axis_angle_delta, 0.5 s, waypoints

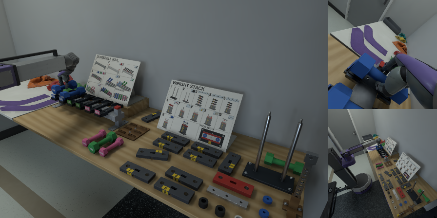R 811 237 149, 0 0 -100, 10 100 0, 21, tips 15 28 122, 24 64 123, 6 64 123, -8 29 65, -17 31 56. Base. Camera -129 -1003 630, 81 41 -41, 46 -89 2

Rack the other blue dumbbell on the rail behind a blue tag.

position: 0.0 0.0 -1.9; rotation: -0.77 0.63 0.00 1.2; gripper: 0.6; thumb: 0.4 2.8 -1.2; index: -0.2 -1.5 -0.4; middle: -0.1 -1.3 -0.6; ring: 0.0 0.0 -0.1; little: 0.0 0.0 0.1
base: 0.0 0.0 0.0
